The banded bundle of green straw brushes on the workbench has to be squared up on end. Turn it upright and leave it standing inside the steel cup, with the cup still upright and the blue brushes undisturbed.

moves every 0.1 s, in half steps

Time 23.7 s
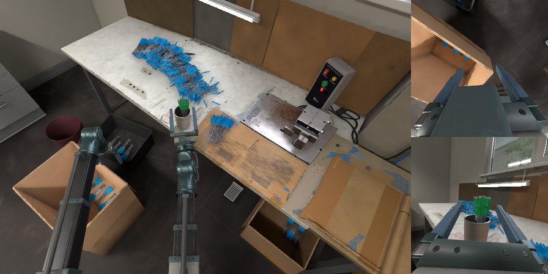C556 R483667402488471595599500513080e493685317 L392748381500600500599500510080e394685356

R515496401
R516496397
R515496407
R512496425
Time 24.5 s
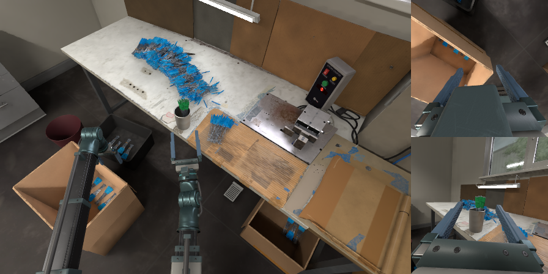C556 R487667374488471595599500513080e496685289 L392748381500600500599500510080e394685356

hold
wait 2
R500496496
hold
hold
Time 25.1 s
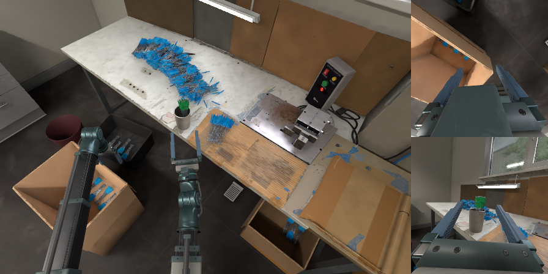C556 R487667374488471595599500513080e496685289 L392748381500600500599500510080e394685356

R500496498
hold
hold
hold
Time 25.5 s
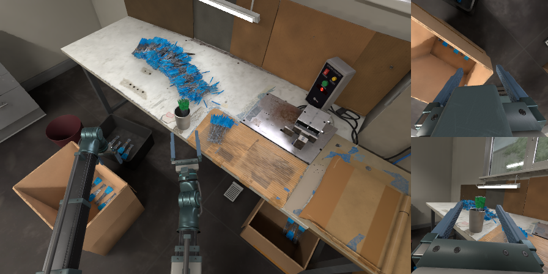C556 R487667374488471595599500513080e496685289 L392748381500600500599500510080e394685356

hold
hold
hold
hold
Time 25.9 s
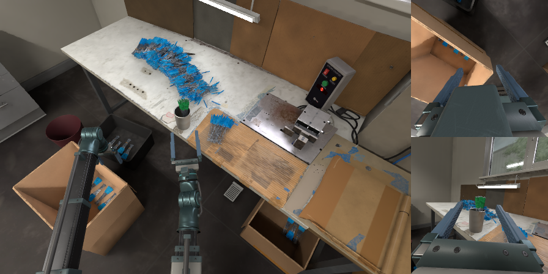C556 R487667374488471595599500513080e496685289 L392748381500600500599500510080e394685356

done
